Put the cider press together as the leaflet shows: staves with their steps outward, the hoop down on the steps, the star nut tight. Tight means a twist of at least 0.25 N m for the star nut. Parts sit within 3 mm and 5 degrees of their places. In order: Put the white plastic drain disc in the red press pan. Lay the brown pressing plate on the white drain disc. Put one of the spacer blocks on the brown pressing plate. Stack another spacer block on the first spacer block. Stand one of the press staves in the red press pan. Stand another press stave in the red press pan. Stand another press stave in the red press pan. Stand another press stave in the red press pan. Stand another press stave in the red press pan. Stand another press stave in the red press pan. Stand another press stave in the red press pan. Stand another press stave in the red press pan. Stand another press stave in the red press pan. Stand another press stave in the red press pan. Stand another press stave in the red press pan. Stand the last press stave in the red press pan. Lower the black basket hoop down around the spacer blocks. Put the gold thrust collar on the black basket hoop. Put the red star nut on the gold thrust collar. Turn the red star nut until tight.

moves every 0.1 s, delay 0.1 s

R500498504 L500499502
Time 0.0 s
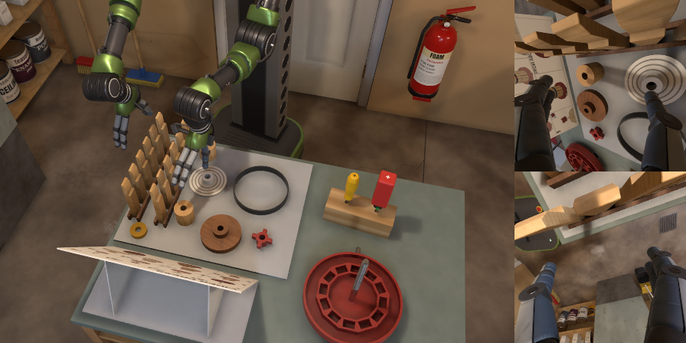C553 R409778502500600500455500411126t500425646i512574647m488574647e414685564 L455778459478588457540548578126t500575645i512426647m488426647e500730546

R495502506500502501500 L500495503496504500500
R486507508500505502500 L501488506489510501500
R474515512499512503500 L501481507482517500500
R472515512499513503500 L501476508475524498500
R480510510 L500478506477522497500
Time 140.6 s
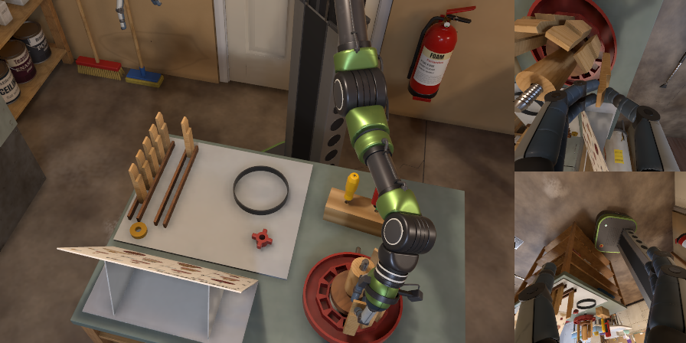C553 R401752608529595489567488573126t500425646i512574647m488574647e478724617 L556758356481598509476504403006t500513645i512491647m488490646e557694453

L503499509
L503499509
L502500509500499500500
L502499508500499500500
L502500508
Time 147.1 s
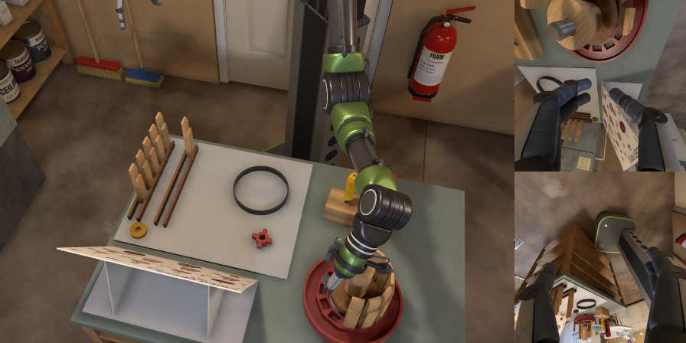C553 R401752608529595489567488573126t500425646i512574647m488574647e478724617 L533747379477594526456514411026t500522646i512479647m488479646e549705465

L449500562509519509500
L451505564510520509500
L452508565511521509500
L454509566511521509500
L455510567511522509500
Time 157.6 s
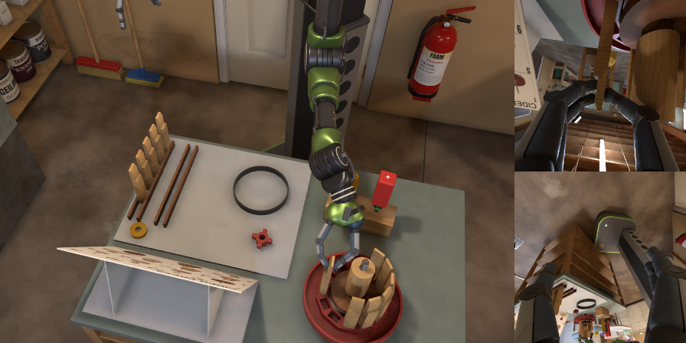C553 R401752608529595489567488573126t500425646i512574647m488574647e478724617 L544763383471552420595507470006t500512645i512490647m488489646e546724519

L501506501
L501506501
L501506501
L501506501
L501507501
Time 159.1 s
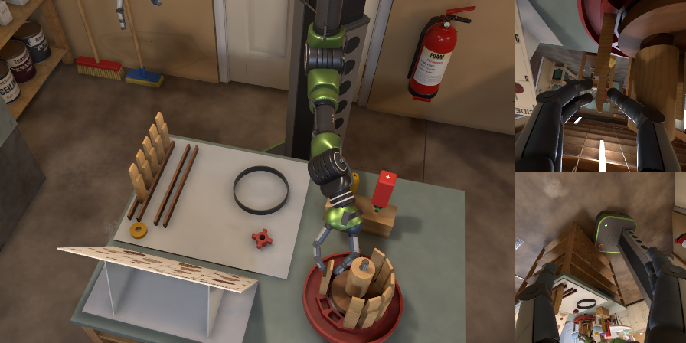C553 R401752608529595489567488573126t500425646i512574647m488574647e478724617 L544767383471552420595507471020t500519645i512482647m488482646e546724519

L499476502500499503500t500503500i500497500m500497500
L494466507499497508500
L487463514498495514500
L474463523498492523500
L463466531498488530500
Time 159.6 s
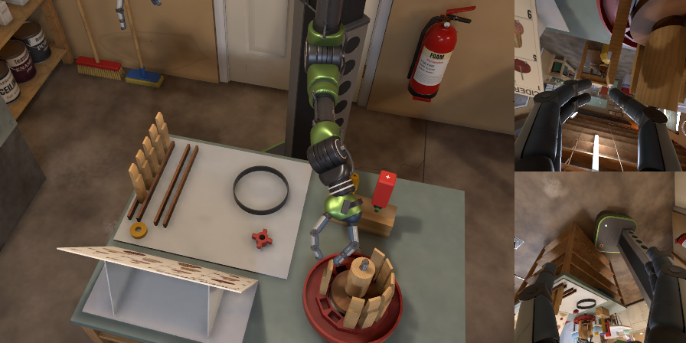C553 R401752608529595489567488573126t500425646i512574647m488574647e478724617 L540755387469547417595521476025t500522645i512479647m488479646e546724524

L455473536499485535500
L451480537501483537500
L449488535503481537500
L449494533504480537500
L449498531506478536500
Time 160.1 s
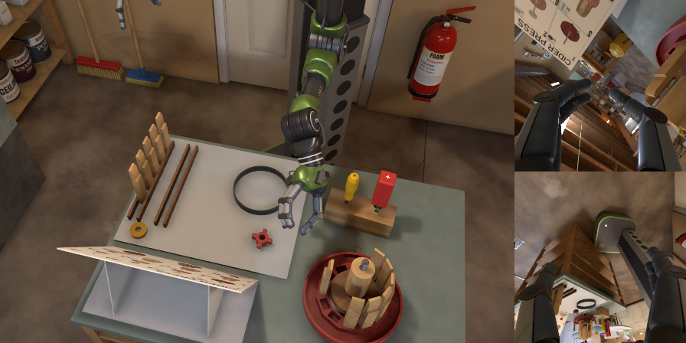C553 R401752608529595489567488573126t500425646i512574647m488574647e478724617 L517746403472531409571570502026t500522645i512479647m488479646e550723534

L449500531508478535500
L449501530509477534500
L449502530510476533500
L449502530512475532500
L448502531513474531500
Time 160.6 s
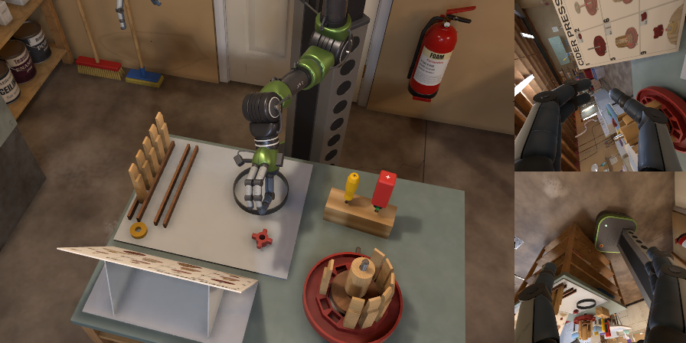C553 R401752608529595489567488573126t500425646i512574647m488574647e478724617 L498747414488533406529591528026t500522645i512479647m488479646e551724529

L448501532514473530500
L447500533515473529500
L447499533516473528500
L446497534517472528500
L446495535518472527500
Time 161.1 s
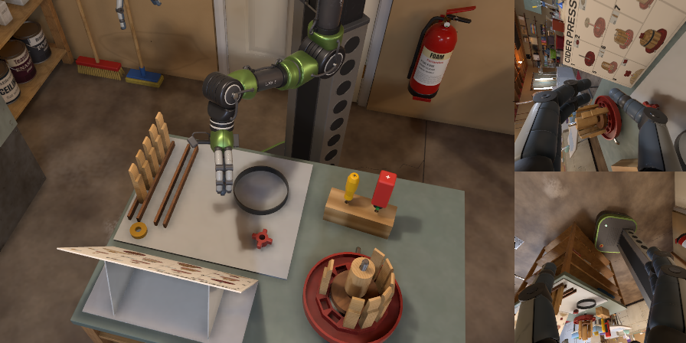C553 R401752608529595489567488573126t500425646i512574647m488574647e478724617 L475747428508551414475584548026t500522645i512479647m488479646e542724519

L446494536519472526500
L446494537520472525500
L446494538521472524500
L445494539523473523500
L444494540524474522500
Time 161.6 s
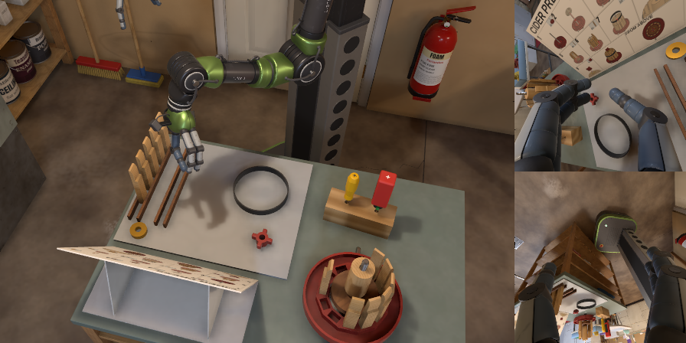C553 R401752608529595489567488573126t500425646i512574647m488574647e478724617 L453746445516577438429552548026t500522645i512479647m488479646e527722511

L443497541526475520500
L442502541528475517500
L443511540529477514500
L445520537528480511500
L454529529524484508500
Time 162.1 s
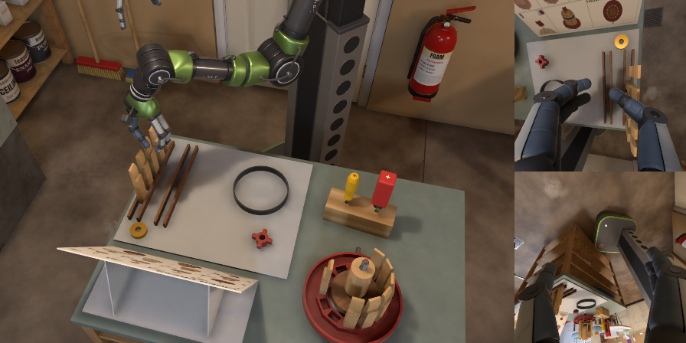C553 R401752608529595489567488573126t500425646i512574647m488574647e478724617 L426750464510598482406515530026t500522645i512479647m488479646e513717506

L465533521520488505500
L480532512514492503500
L490528505
L498519501
hold
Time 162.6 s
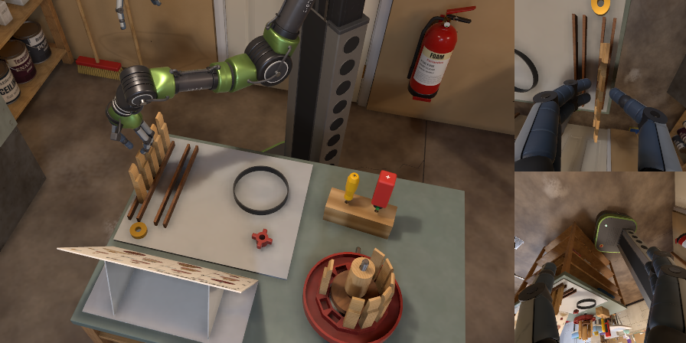C553 R401752608529595489567488573126t500425646i512574647m488574647e478724617 L418761469508600498403508523026t500522645i512479647m488479646e508714504

hold
hold
hold
L501500500501500500500
L501501499
L501506499
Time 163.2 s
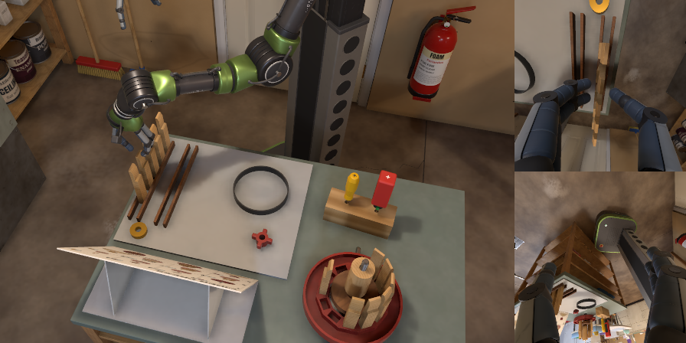C553 R401752608529595489567488573126t500425646i512574647m488574647e478724617 L418762469508600499403508523026t500522645i512479647m488479646e508714503

L502512498500501500500
L502517499
L502518499500501500500t500496500i500505499m500503500
L502515500t500495500i500506499m500504500
L502510500t500495500i500506500m500504500
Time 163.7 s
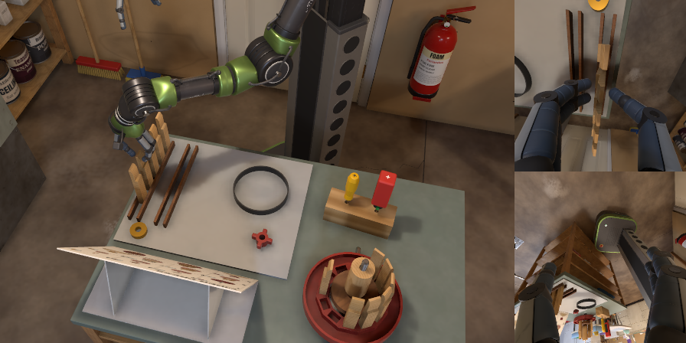C553 R401752608529595489567488573126t500425646i512574647m488574647e478724617 L418769468508600499403508524020t500519645i512482646m488481646e508715503

L501505500t500495500i500505500m500504500
Lt500495500i500504500m500504500
Lt500495500i500505500m500504500
Lt500495500i500505500m500504500
Lt500499500i500502500m500504500
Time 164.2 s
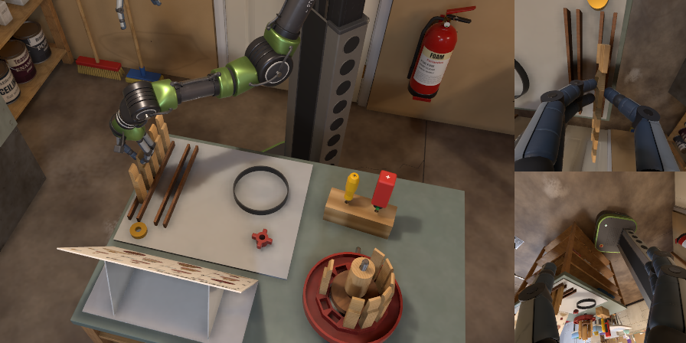C553 R401752608529595489567488573126t500425646i512574647m488574647e478724617 L418770468508600499403508524009t500513646i512488647m488486646e508715503

Li500499500m500505500
Lt500495498i500504498m500502499
Lt500490496i500508497m500504498
L502493500t500486494i500511496m500507497
L502481500
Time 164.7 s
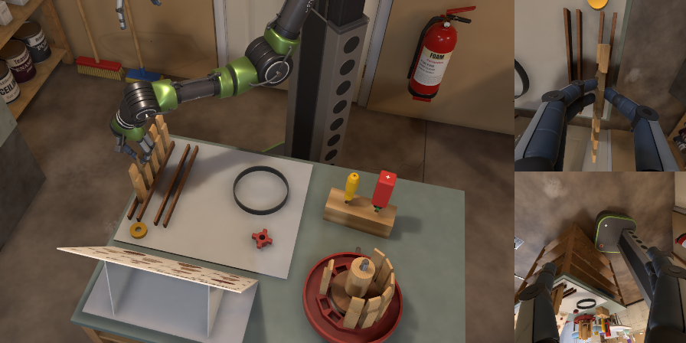C553 R401752608529595489567488573126t500425646i512574647m488574647e478724617 L418769468508600499403508524006t500511645i512488647m488487647e508715503

L504471500499501500500m500509496
L508466499497503500500t500489495
L518465496493506500500
L532463491489510500500
L545462483484513499500
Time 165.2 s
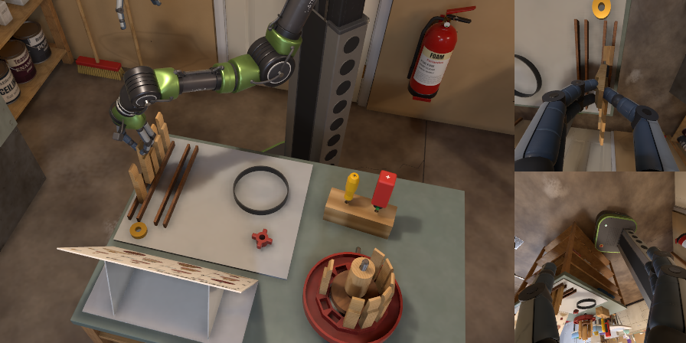C553 R401752608529595489567488573126t500425646i512574647m488574647e478724617 L423756467507599492405509529006t500511645i512488647m488488646e512716505

L554461476480517498500
L558462469477520497500
L558463464475523495500
L554465459474524493500
L549468454473526492500
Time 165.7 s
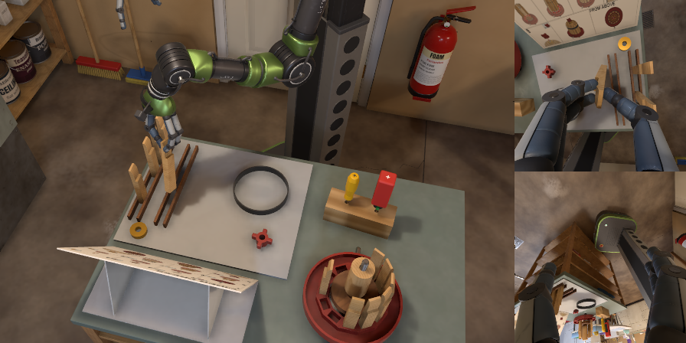C553 R401752608529595489567488573126t500425646i512574647m488574647e478724617 L448739451503589455419529552006t500511645i512488647m488488646e525721509

L544470451474527490500
L540472449474528489500
L537474447475528487500
L534475446476528486500
L532477446477528484500
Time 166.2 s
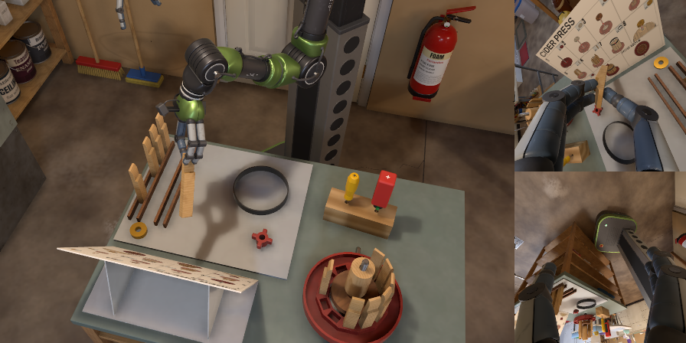C553 R401752608529595489567488573126t500425646i512574647m488574647e478724617 L462728431492570429448558562006t500511645i512488647m488488646e532722509

L530479446478529483500
L528480446480529482500
L527481446481529481500
L527482446483529480500
L527484446484530479500
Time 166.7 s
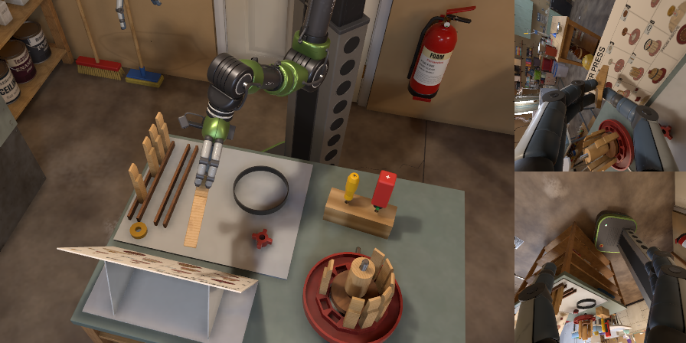C553 R401752608529595489567488573126t500425646i512574647m488574647e478724617 L473720407474551418492583555006t500511645i512488647m488488646e532721503

L528484446486530479500
L528486446487530478500
L529487447489531477500
L531489447490531476500
L533492448492531475500
